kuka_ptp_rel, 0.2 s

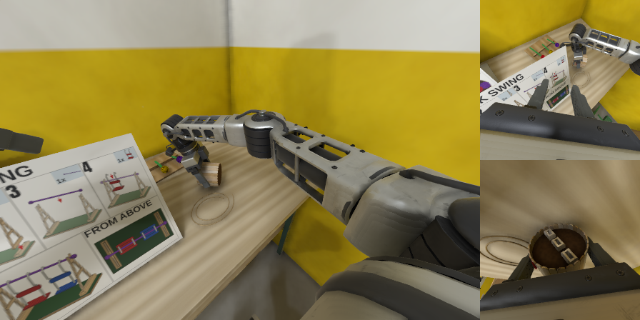R joints 86 11 -99 44 -96 100 -26, 556 -190 817, -19 -32 -93, 85 -53 1, 87. L joints 107 53 -67 124 -86 77 37, 409 99 1119, 54 -46 -71, -65 -76 0, 44. Torso joints 328. Base. Camera 113 -47 1216, 68 -44 -59, -54 -84 0

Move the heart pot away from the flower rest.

R: PTP_REL {A1 1.30, A2 5.24, A3 2.35, A4 7.67, A5 1.15, A6 -2.32, A7 2.69}
R: GRIP(75.6)
L: PTP_REL {A1 0.06, A2 0.03, A3 0.05, A4 0.11, A5 0.03, A6 0.03, A7 0.09}
